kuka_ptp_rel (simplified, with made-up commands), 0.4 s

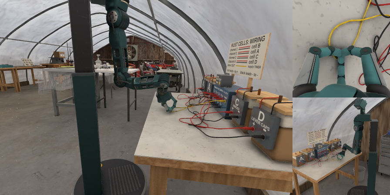R joints 40 -2 102 41 -112 28, 402 -110 7, 54 3 -84, 33 -93 18, 0, tips 0 -7 136, 6 3 137, -7 4 136. Torso joints 710. Base. Camera -56 -926 327, 31 92 -25, 95 -32 2

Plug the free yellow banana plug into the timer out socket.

PTP_REL {A1 -0.17, A2 -1.08, A3 3.74, A4 0.44, A5 -0.17, A6 0.87}
GRIP(0.4)
